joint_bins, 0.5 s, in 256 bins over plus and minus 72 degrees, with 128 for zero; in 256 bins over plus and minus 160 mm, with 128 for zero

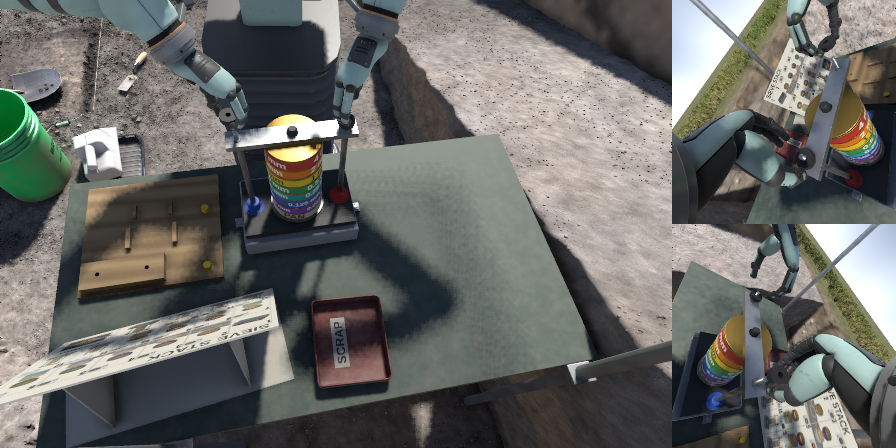R joints 88 58 -65 117 103 -70 43, 441 -43 1079, 0 -1 -100, 54 84 -1, 21, tips 13 23 104, 17 58 105, 3 56 105. L joints 79 76 -58 136 95 -84 81, 414 151 1074, 0 0 -100, -90 43 0, 42, tips 13 -12 104, 18 -67 105, 3 -67 105. Torso joints 269. Base. Camera 900 89 1587, -46 6 -89, 4 100 4

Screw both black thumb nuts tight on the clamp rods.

127 127 127 128 126 129 128 21 128 128 128 128 128 128 128 128 128 128 128 128 128 128 128 128 133 128 128 128 128 128 128 128 128 128 128 128 128 128
